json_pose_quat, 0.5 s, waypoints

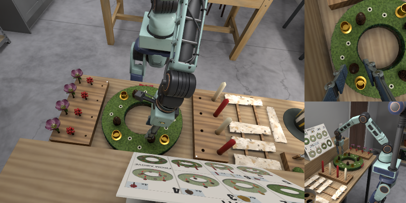R 565 9 99, 1 -20 -98, -100 -4 0, 46. Base. Camera 853 7 716, -56 0 -83, -11 99 7
{"arm": {"position": [0.565, 0.009, 0.099], "rotation": [0.070, 0.718, -0.689, 0.076], "gripper": 0.046}, "base": [0.000, 0.000, 0.000]}

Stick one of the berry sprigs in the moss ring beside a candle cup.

{"arm": {"position": [0.451, -0.140, 0.107], "rotation": [0.071, 0.712, -0.694, 0.075]}}
